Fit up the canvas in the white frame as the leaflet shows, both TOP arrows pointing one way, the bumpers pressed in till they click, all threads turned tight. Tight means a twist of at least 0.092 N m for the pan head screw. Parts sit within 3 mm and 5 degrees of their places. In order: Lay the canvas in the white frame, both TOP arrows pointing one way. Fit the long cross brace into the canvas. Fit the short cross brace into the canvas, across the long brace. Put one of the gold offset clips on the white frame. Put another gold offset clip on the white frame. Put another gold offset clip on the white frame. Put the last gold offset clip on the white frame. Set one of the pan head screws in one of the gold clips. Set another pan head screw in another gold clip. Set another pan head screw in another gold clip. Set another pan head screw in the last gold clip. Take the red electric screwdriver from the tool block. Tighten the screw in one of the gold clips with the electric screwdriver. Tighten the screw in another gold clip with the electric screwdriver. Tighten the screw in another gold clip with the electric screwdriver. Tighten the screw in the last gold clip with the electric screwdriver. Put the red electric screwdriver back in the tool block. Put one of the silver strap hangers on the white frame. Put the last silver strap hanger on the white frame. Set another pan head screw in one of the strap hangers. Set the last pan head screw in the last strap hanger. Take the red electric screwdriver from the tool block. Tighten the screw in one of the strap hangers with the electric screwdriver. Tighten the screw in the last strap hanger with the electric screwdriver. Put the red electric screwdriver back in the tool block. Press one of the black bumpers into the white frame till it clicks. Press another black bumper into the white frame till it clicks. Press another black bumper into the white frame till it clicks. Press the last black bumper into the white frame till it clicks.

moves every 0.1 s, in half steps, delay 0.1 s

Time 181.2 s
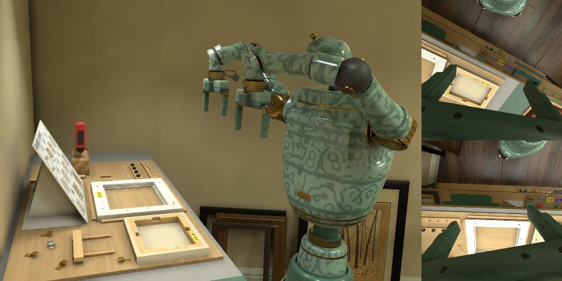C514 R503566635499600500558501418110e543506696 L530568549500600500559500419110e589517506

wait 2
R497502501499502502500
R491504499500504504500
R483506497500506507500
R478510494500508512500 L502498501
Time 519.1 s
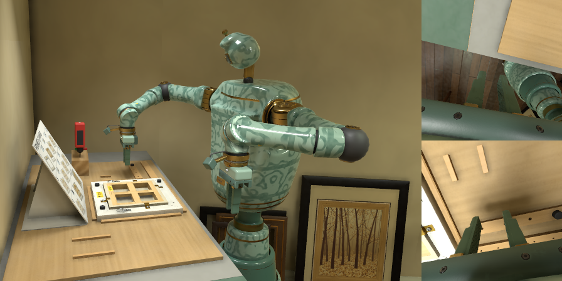C514 R410632669499600498468502595036e447557729 L518612500502600500463500593021e589560496

R497500624503500499500
R499504608
R500510579
R500516547
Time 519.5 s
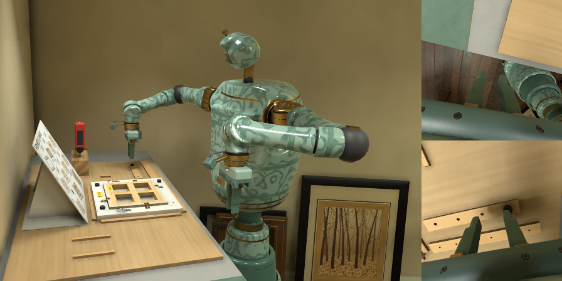C514 R410632695499600498468501595036e463561742 L518612500502600500463500593021e589560496

R498512522
hold
hold
hold
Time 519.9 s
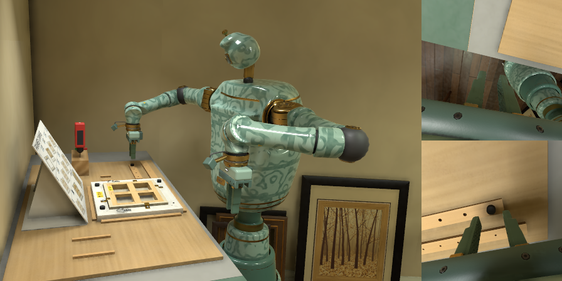C514 R410634701499600499468501595036e466562743 L518612500502600500463500593021e589560496

hold
hold
hold
R501500498
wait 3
R500522500
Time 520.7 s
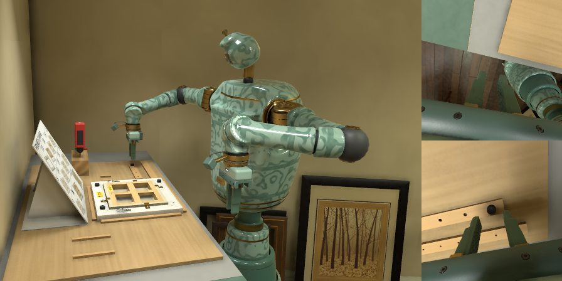C514 R410634701499600499468500595036e466562743 L518612500502600500463500593021e589560496

R500544500
R500544500
R500532500
R501516498
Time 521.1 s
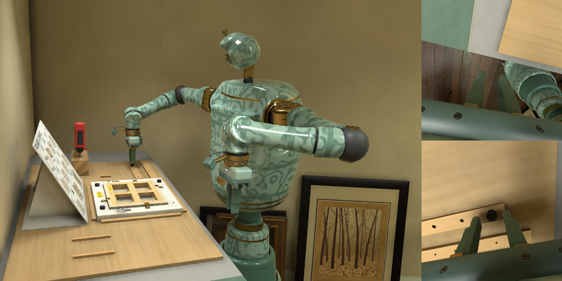C514 R410642701499600499468500595036e463562742 L518612500502600500463500593021e589560496

R500504500500500500464
hold
hold
hold
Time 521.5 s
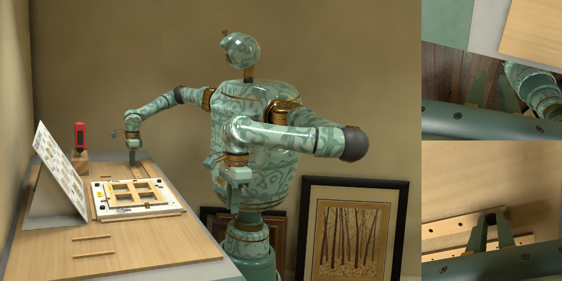C514 R409643700499600499468500595015e463562742 L518612500502600500463500593021e589560496

R502498501
R502488501
R502480497
R506476485
R515476467
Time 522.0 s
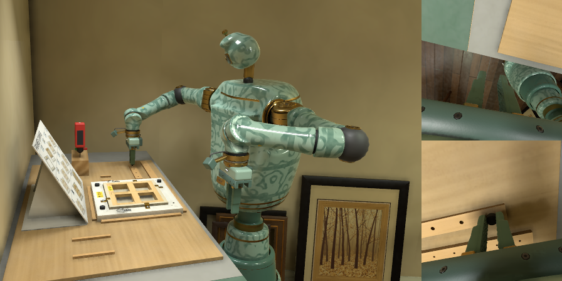C514 R410641700499600499468500595015e463562742 L518612500502600500463500593021e589560496

R532480433
R548486403
R555488386
R561488381
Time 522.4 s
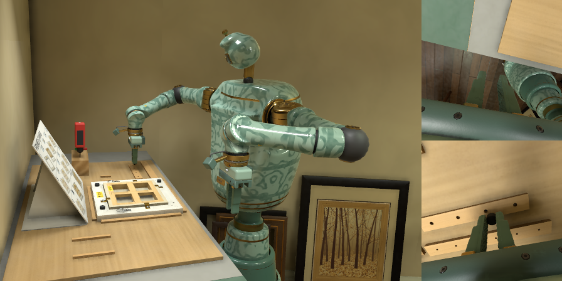C514 R417637684499600500468500595015e457560738 L518612500502600500463500593021e589560496

R563488377e428482441
R561488378e423478426
R558486379e419476408
R562490376
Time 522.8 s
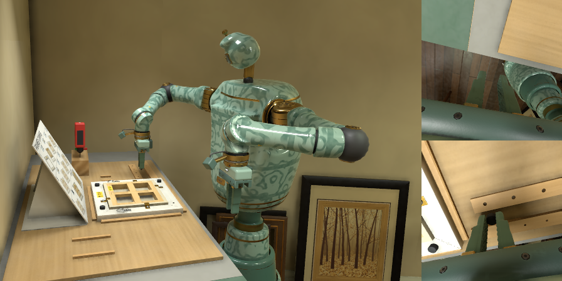C514 R429634659499600500468500595015e441557723 L518612500502600500463500593021e589560496

R562488376497500498500
R562488376
R563490377
R565492378e464502356
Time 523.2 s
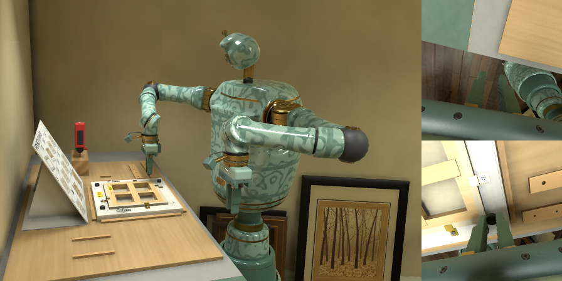C514 R440632636500600500468500595015e430556704 L518612500502600500463500593021e589560496

R568492377e477502354
R567494382
R571496384
R573498385
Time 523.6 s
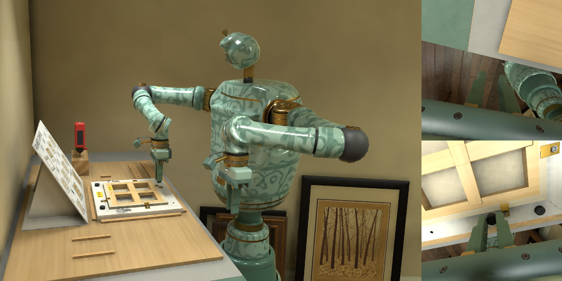C514 R454631610500600500468500595015e425556673 L518612499502600500463500593021e589560496

R570500390
R562504402
R545508431
R527514458
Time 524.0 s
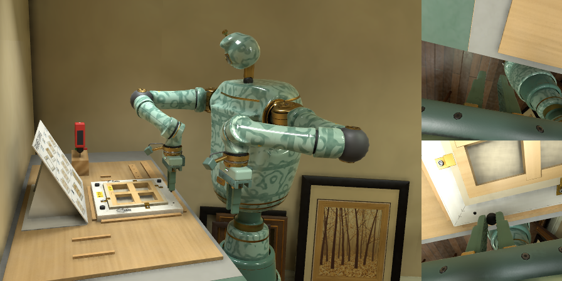C514 R469631586501600500468500595015e431560643 L518612499502600500463500593021e589560496

R511510481
hold
hold
hold
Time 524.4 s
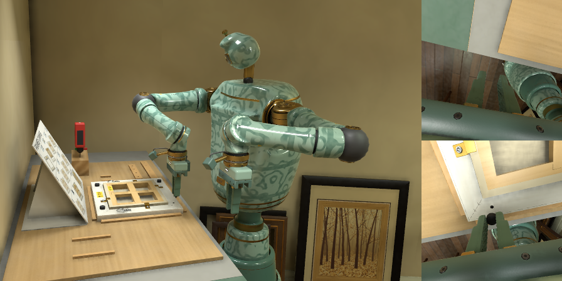C514 R471633582501600499468501595015e432562641 L518612500502600500464500593021e589560496

hold
hold
R499500502
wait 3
R493514500
R487528499
